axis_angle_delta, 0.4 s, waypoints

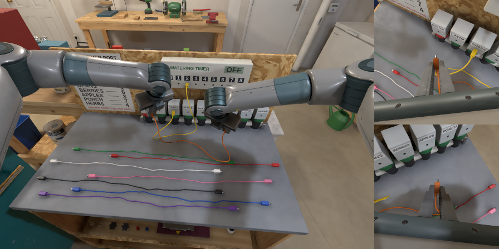R 660 -127 143, 41 -29 -87, -57 -82 0, 12. L 684 199 197, 40 30 -87, 60 -80 -1, 12. Base. Head 4 44. Camera 139 6 670, 71 5 -70, 7 -100 0

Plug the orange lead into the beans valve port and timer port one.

right position: 0.2 8.2 1.6; rotation: 0.02 0.01 1.00 18.7; gripper: 0.0
left position: 1.7 -6.1 4.4; rotation: -0.02 -0.01 -1.00 19.7; gripper: 0.0
head: -0.1 0.0
